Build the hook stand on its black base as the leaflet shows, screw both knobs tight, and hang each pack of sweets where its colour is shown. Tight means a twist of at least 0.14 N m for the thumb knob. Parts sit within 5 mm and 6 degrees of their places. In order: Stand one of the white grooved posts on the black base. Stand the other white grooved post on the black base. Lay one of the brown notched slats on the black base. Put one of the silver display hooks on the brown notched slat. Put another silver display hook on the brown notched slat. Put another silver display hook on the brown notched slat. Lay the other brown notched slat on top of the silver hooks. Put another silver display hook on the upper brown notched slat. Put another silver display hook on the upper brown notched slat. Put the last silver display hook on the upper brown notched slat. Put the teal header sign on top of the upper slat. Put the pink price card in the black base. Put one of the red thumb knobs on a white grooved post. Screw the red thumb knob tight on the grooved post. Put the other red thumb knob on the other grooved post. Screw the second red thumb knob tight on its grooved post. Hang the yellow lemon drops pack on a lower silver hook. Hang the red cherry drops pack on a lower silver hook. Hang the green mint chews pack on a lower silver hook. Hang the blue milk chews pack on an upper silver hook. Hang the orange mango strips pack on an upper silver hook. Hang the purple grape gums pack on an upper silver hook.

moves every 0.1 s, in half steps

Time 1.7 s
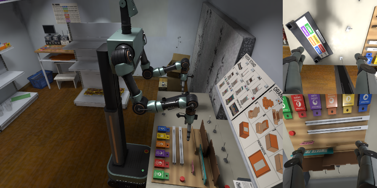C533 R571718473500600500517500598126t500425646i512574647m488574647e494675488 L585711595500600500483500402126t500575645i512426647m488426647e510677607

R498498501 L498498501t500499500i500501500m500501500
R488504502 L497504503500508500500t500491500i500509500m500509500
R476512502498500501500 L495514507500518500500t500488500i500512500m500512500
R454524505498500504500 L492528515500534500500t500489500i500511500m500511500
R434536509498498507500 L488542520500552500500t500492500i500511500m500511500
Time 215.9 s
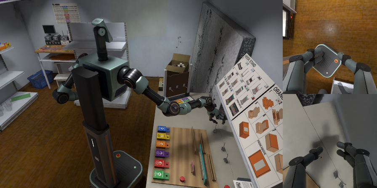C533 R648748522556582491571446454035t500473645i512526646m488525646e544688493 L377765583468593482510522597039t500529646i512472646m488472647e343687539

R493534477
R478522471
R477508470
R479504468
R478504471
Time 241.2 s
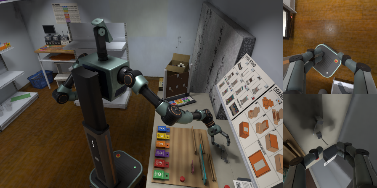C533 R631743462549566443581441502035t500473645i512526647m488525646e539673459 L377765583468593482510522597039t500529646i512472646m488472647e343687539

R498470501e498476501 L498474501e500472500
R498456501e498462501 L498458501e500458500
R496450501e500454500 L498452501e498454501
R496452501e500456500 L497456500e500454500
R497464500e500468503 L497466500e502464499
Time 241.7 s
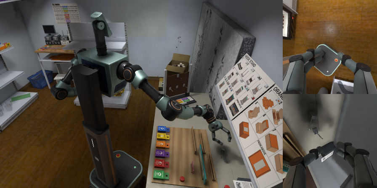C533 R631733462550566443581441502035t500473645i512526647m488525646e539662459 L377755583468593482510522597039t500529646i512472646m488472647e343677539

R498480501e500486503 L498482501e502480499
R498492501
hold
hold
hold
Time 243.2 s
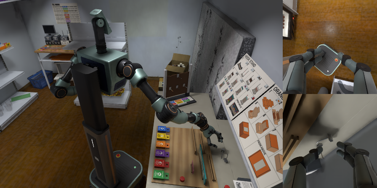C533 R626750472561574472570465562035t500473645i512526647m488525646e532665456 L377753583468593482510522597039t500529646i512472646m488472647e343674539

R497500503
R498498501
hold
hold
R507506496
R518518493
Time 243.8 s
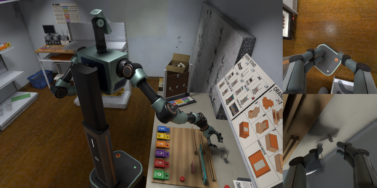C533 R627751472561574472570466562035t500473645i512526647m488525646e532666456 L377753583468593482510522597039t500529646i512472646m488472647e343674539

R523528491
R527532488501502502500
R527530488
R525528489
R521524490
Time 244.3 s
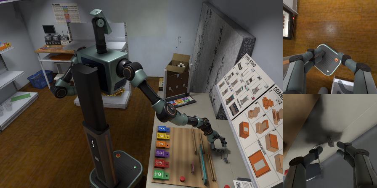C533 R634760469560575472571466561035t500473645i512526647m488525646e533675468 L377753583468593482510522597039t500529646i512472646m488472647e343674539

R515518493
R506510498
hold
hold
hold
Rt500508500i500493500m500509500
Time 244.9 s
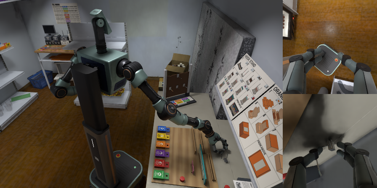C533 R636763468560575472571466562035t500473645i512526647m488525646e534677473 L377753583468593482510522597039t500529646i512472646m488472647e343674539

Rt500510499i500489497m500509501
Rt500510499i500489497m500509501
Rt500511498i500490497m500507500
Rt500510498i500491497
Rt500510498i500491498
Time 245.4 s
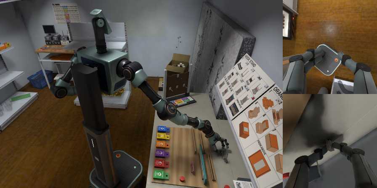C533 R636763468560575472571466562020t500487644i512512644m488536647e534677473 L377753583468593482510522597039t500529646i512472646m488472647e343674539

Rt500510498i500491497
Ri500490496
Rt500510498
Rt500511497
hold
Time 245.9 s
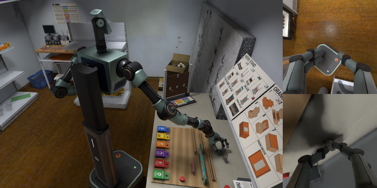C533 R636763468560575472571466562017t500491645i512513645m488538647e534677473 L377753583468593482510522597039t500529646i512472646m488472647e343674539

Rt500509496
hold
R500486500
R500470500
R498460501
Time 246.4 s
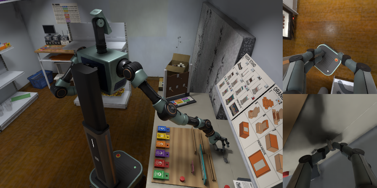C533 R637760468561574472571466562016t500492645i512514645m488538647e534675470 L377753583468593482510522597039t500529646i512472646m488472647e343674539

R496462501
R497470500
hold
hold
hold
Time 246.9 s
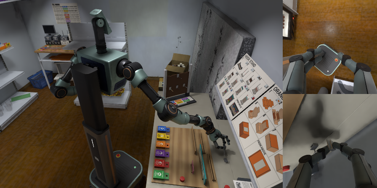C533 R636755468560574472571466562016t500492645i512514645m488538647e534672465 L377753583468593482510522597039t500529646i512472646m488472647e343674539

hold
R499496517500498500500
R498496538497496500500
R499494564496492501500
R499492585494490502500
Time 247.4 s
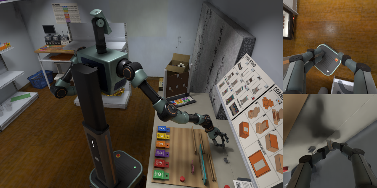C533 R636754475561574473569467564016t500492645i512514645m488538647e534674468 L377753583468593482510522597039t500529646i512472646m488472647e343674539

R498486603493490501500
R499482613493490501500
R497474618493490501500
R496468616493492501500
R493464613494492500500
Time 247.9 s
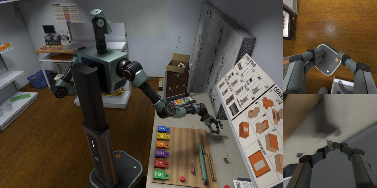C533 R636750504562574473564472572016t500492645i512514645m488538647e534681483 L377753583468593482510522597039t500529646i512472646m488472647e343674539

R492460614494494500500
R489458611497494500500
R488452613497494500500
R485450607497494500500
R483448604497494500500
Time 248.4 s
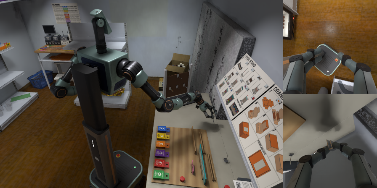C533 R634738534564573475559475577016t500492645i512514645m488538647e534685501 L377753583468593482510522597039t500529646i512472646m488472647e343674539

R480448603498494501500
R480446603498494501500
R477444600498494501500
R474442603500492500500
R471440603500492500500
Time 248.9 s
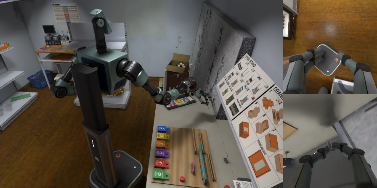C533 R629724562564573478555477580016t500492645i512514645m488538647e532684521 L377753583468593482510522597039t500529646i512472646m488472647e343674539

R470442598500490503500
R469442600500490503500
R468444598500488500500
R465446598500486500500
R464446596500486500500
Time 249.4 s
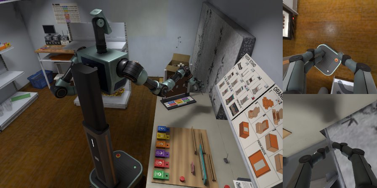C533 R621710589565574484546478586016t500492645i512514645m488538647e529678541 L377753583468593482510522597039t500529646i512472646m488472647e343674539

R462446598500484500500
R460446599500480500500
R459452597499480498500
R456454597499478498500
R454456597497476497500
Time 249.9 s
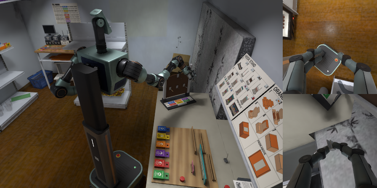C533 R611697616568574495531478593016t500492645i512514645m488538647e524668557 L377753583468593482510522597039t500529646i512472646m488472647e343674539

R454458594499476496500
R451462591499476496500
R453466584499476496500
R460474565499478496500
R472482544500484497500
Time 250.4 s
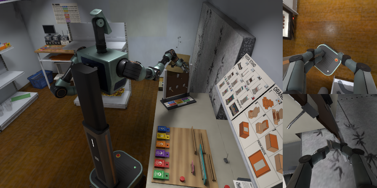C533 R599688639570571508509480597016t500492645i512514645m488538647e518659567 L377753583468593482510522597039t500529646i512472646m488472647e343674539

R485492523
R494494508500496500500
R499498498500498500500
hold
hold
